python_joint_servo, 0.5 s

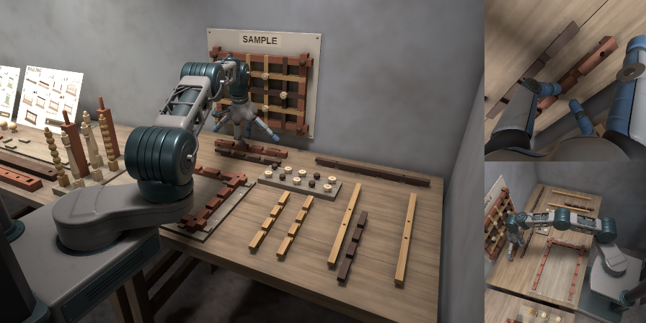R joints 45 -65 65 42 4 61 6, 736 64 854, 20 3 -98, 97 17 20, 27, tips 0 -23 157, 124 0 138, 0 23 157, -124 0 138. Torso joints 573. Base. Camera -240 -612 1410, 71 51 -48, 56 -82 -3
arm.servo_j([0.791, -1.129, 1.139, 0.736, 0.069, 1.068, 0.098])
arm.gripper.move(0.027)
arm.move_thumb(0.000, -0.023, 0.157)
arm.move_index(0.124, 0.000, 0.138)
arm.move_middle(0.000, 0.023, 0.157)
arm.move_ring(-0.124, 0.000, 0.138)
torso.move(0.573)
base.move(0.000, 0.000, 0.000)

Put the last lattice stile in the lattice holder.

arm.servo_j([0.799, -1.136, 1.160, 0.748, 0.064, 1.036, 0.104])
arm.move_thumb(0.000, -0.023, 0.158)
arm.move_middle(0.000, 0.023, 0.158)
